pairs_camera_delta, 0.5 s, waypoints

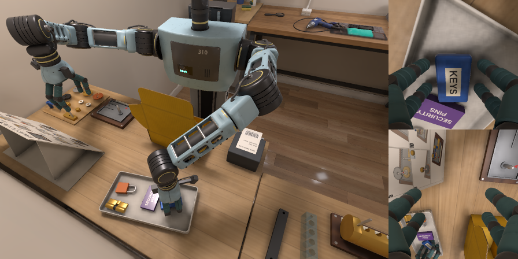R -419 -109 639, 3 67 74, 34 -70 62, 80, tips 19 -48 131, 19 48 131, -19 48 131, -19 -48 131. L -75 241 630, 3 67 74, 22 72 -66, 58, tips 19 37 131, 19 -37 131, -19 -37 131, -19 37 131. Base. Camera 647, -3 -67 -74

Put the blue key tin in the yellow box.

R: position x=+0 y=+0 z=+0 grip=-1 thumb thumb_x=+0 thumb_y=+0 thumb_z=+0 index index_x=+0 index_y=+0 index_z=+0 middle middle_x=+0 middle_y=+0 middle_z=+0 ring ring_x=+0 ring_y=+0 ring_z=+0 | L: position x=+0 y=+0 z=+1 rotation rx=+0.2 ry=+0.7 rz=+0.0 grip=-32 thumb thumb_x=+0 thumb_y=-11 thumb_z=+0 index index_x=+0 index_y=+11 index_z=+0 middle middle_x=+0 middle_y=+11 middle_z=+0 ring ring_x=+0 ring_y=-11 ring_z=+0 | base forward=+0 left=+0 turn_left=+0.0
